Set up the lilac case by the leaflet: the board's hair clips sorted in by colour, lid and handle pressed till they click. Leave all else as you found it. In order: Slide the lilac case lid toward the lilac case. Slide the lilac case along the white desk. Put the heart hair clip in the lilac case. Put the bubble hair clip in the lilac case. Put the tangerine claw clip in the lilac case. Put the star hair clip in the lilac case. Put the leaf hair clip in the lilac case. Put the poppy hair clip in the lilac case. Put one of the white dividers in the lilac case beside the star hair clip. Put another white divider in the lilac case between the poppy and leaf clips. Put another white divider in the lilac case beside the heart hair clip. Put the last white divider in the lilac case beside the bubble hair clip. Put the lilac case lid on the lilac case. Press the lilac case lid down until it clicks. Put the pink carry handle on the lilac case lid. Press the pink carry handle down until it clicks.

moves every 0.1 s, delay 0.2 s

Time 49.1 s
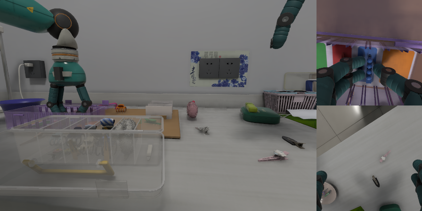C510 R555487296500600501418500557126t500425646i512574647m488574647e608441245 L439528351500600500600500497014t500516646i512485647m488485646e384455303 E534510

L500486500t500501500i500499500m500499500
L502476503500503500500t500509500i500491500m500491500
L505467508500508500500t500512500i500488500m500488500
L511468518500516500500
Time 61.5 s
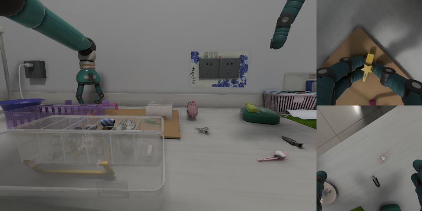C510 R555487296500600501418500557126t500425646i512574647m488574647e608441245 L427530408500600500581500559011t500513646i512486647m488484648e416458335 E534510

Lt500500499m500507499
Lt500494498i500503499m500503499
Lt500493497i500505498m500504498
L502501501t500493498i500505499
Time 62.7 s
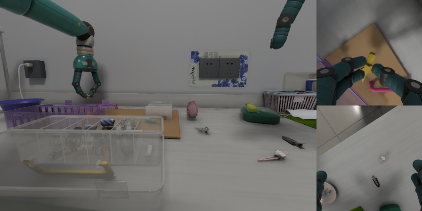C510 R555487296500600501418500557126t500425646i512574647m488574647e608441245 L426515401494600501562503578009t500513645i512488647m488486647e409452329 E534510

L490499469504461508500
L490500467506458508500
L490501465508456509500
L489501464510454509500
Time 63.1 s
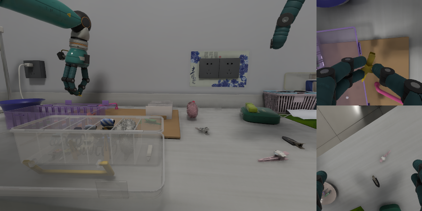C510 R555487296500600501418500557126t500425646i512574647m488574647e608441245 L422513388482598502509500600009t500513645i512488647m488486647e398451320 E534510

L490500464512454509500e481506481
L490501465513456508500
L491501466515458508500
L490501467515459508500
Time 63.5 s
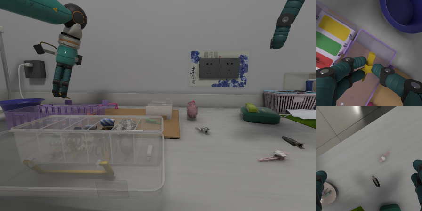C510 R555487296500600501418500557126t500425646i512574647m488574647e608441245 L417513373468595503447479582009t500513645i512488647m488486647e390453312 E534510

L491500470515463507500
L491501473514467506500e491506488
L493502477513472505500
L495503481511477504500
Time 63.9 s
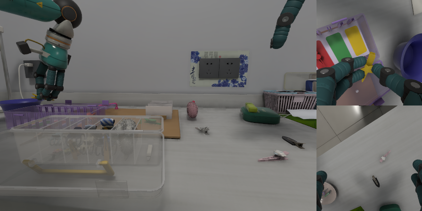C510 R555487296500600501418500557126t500425646i512574647m488574647e608441245 L413513359455589504417457535009t500513645i512488647m488486647e385455305 E534510

L496505487508484503500
L498507492505491502500m500504499
L499505496502495501500
L499502499
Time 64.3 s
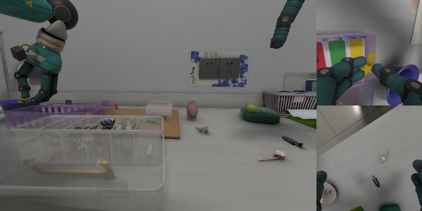C510 R555487296500600501418500557126t500425646i512574647m488574647e608441245 L411515353450587504414450508009t500513645i512488647m488485647e383455302 E534510

hold
L500500500
hold
L501500499503496498500
L501500499505490496500
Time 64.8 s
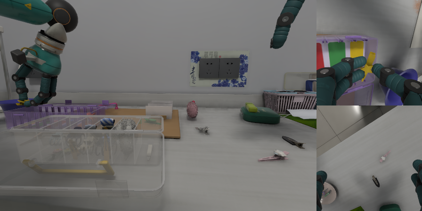C510 R555487296500600501418500557126t500425646i512574647m488574647e608441245 L411515353450587503414450506009t500513645i512488647m488485647e383455302 E534510

L500503498507486494500
L501507498508484493500e494506491
L501515499506488494500e496505494
L500522500503494497500e498503498
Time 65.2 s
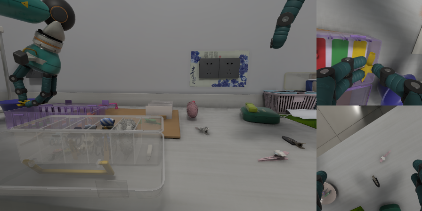C510 R555487296500600501418500557126t500425646i512574647m488574647e608441245 L411517352457590503411458484009t500513645i512488647m488485647e381457299 E534510

L500521500501497499500
L501517500t500496499i500504499m500503499
L500510500t500499500i500501500m500501500
L499504500t500501500i500499500m500499500
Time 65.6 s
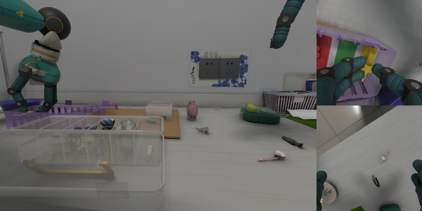C510 R555487296500600501418500557126t500425646i512574647m488574647e608441245 L411525352459591503411461477009t500513645i512488647m488485647e381457300 E534510

Lt500502500i500498500m500498500
L500500500t500503500i500496500m500496500
hold
Lt500502500m500498500
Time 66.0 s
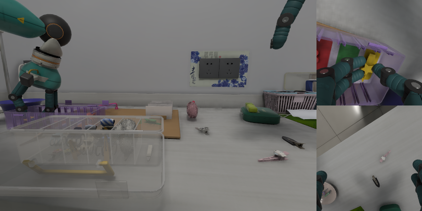C510 R555487296500600501418500557126t500425646i512574647m488574647e608441245 L411527352459591503411461478013t500515646i512486647m488484647e381457300 E534510

Lm500501500
hold
Lm500502499
hold
hold
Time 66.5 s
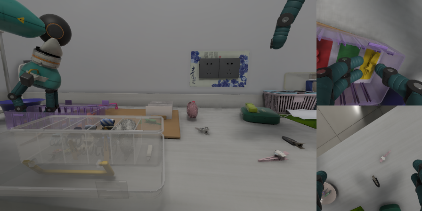C510 R555487296500600501418500557126t500425646i512574647m488574647e608441245 L411527352459591503411461478017t500517646i512483647m488484646e381457300 E534510

hold
L500491500
L500481499500501500500t500504499i500497499m500497500
L504473499499503499500i500496499m500496500
L508470500497506499500t500504500
L516476501495512498500i500498500
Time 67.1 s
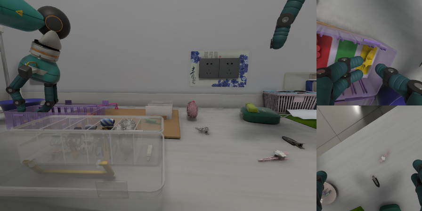C510 R555487295500600501418500557126t500425646i512574647m488574647e608441245 L412520351460592503410461480021t500520645i512482646m488482646e381457298 E534510

L525486502492518497500
L534494502490525497500
L540499502488530496500
L546500502488535494500
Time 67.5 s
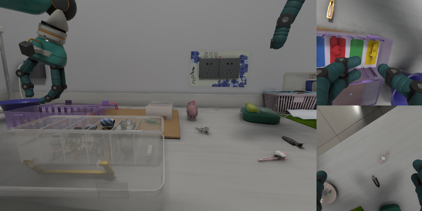C510 R555487296500600501418500557126t500425646i512574647m488574647e608441245 L422512352464593503407464508025t500522646i512480646m488480646e384455304 E534510

L550500503488538493500
L553500503488541493500
L555500503488543493500
L556499503490544493500
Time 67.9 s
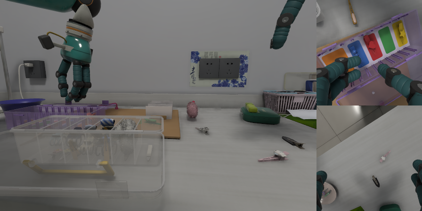C510 R555487296500600501418500557126t500425646i512574647m488574647e608441245 L444513353475597502426479563025t500522646i512480646m488480646e393451315 E534510

L556500502491544492500
L555500502492544492500
L552500503494542492500e531492519
L548499503496539493500
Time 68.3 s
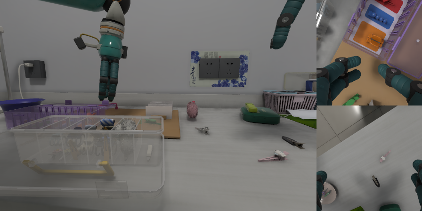C510 R555487296500600501418500557126t500425646i512574647m488574647e608441245 L472513354488599500488498599025t500522646i512480646m488480646e407449327 E534510

L543500502498535493500
L536507501498530494500
L530511501499525495500
L521512501500517496500
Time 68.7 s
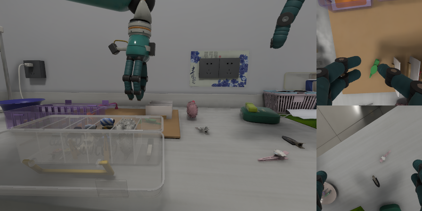C510 R555487296500600501418500557126t500425646i512574647m488574647e608441245 L490514355497600500537501593025t500522646i512480646m488480646e419447333 E534510

L514510501500511498500
L506506501500505499500
hold
hold
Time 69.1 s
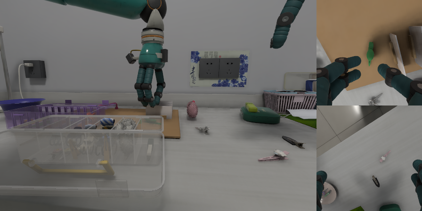C510 R555487296500600501418500557126t500425646i512574647m488574647e608441245 L495518355499600500550500587025t500522646i512480646m488480646e424448336 E534510

L500500500
L500501500
L498507501500501500500
L495513502
L496520502500501500500
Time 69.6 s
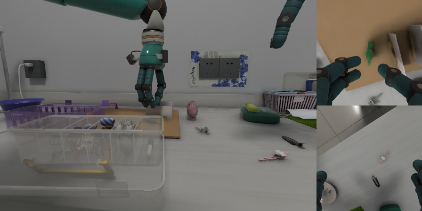C510 R555487296500600501418500557126t500425646i512574647m488574647e608441245 L495518355500600500550500587025t500522646i512480646m488480646e423448336 E534510

L499524501
L500522500
L500516500e504502502
L500509500
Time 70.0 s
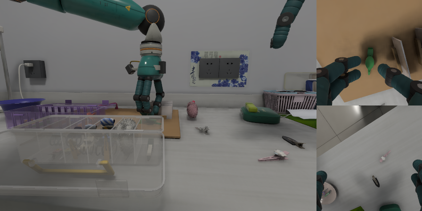C510 R556487296500600501418500557126t500425646i512574647m488574647e608441245 L494527356500600500551500586025t500522646i512480646m488480646e423451336 E534510

hold
hold
hold
L500503500
